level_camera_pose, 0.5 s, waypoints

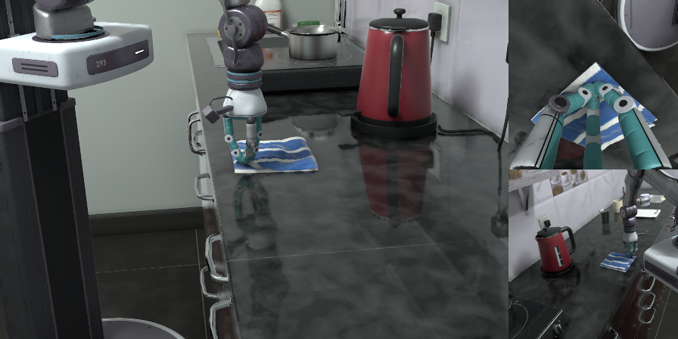R -24 401 1092, -1 100 0, -34 -1 94, 0, tips 0 -3 124, 4 3 126, -8 5 126. Camera 429, -1 36 93, 100 2 0
R494600523499600500466499594000t500500500i500500500m500500500

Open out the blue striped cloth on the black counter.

R506593534488599503483495598042t500525482i469482470m535480468
